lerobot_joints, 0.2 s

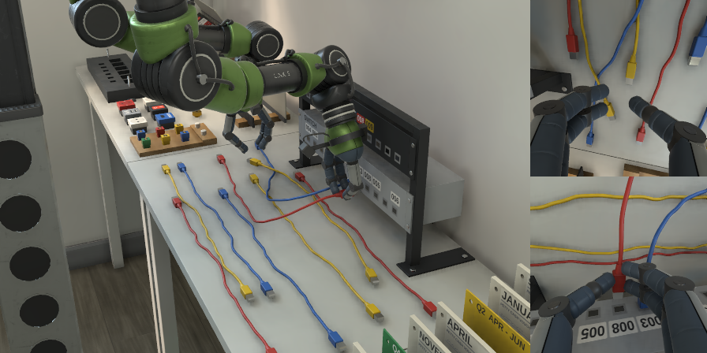R joints -24 2 80 -31 -90 -64, 462 -94 898, 10 16 -98, -6 99 16, 7, tips 0 -12 144, 12 11 146, -12 12 147. L joints -1 -5 86 -1 -111 0, 393 218 885, 18 1 -98, -98 4 -18, 22, tips 0 20 145, 12 -19 147, -12 -19 147. Torso joints 840. Base. Camera -118 -1195 1527, 32 84 -43, 93 -37 -3
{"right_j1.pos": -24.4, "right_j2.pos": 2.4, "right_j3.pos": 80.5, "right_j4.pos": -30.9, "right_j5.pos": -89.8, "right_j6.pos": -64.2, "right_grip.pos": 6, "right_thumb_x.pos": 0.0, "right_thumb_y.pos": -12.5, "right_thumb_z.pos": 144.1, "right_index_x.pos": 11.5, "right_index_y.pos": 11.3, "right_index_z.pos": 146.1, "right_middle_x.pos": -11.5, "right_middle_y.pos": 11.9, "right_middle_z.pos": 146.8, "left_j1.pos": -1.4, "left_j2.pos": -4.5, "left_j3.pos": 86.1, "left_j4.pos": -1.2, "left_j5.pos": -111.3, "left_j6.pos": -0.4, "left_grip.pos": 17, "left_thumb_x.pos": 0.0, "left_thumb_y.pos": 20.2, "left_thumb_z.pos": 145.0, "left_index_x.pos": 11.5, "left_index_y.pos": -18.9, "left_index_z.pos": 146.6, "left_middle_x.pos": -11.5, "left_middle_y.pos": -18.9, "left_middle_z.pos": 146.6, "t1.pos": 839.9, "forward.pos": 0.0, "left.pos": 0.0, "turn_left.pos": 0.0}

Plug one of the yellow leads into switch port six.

{"right_j1.pos": -24.2, "right_j2.pos": 3.2, "right_j3.pos": 79.7, "right_j4.pos": -31.6, "right_j5.pos": -89.0, "right_j6.pos": -66.7, "right_grip.pos": 0, "right_thumb_x.pos": 0.0, "right_thumb_y.pos": 5.0, "right_thumb_z.pos": 135.9, "right_index_x.pos": 11.5, "right_index_y.pos": -2.0, "right_index_z.pos": 140.3, "right_middle_x.pos": -11.5, "right_middle_y.pos": -3.9, "right_middle_z.pos": 139.7, "left_j1.pos": -4.4, "left_j2.pos": -1.8, "left_j3.pos": 79.3, "left_j4.pos": -1.4, "left_j5.pos": -110.4, "left_j6.pos": 2.7, "left_grip.pos": 17, "left_thumb_x.pos": 0.0, "left_thumb_y.pos": 20.4, "left_thumb_z.pos": 145.1, "left_index_x.pos": 11.5, "left_index_y.pos": -18.5, "left_index_z.pos": 146.3, "left_middle_x.pos": -11.5, "left_middle_y.pos": -18.5, "left_middle_z.pos": 146.3, "t1.pos": 839.9, "forward.pos": 0.1, "left.pos": 0.0, "turn_left.pos": 0.0}
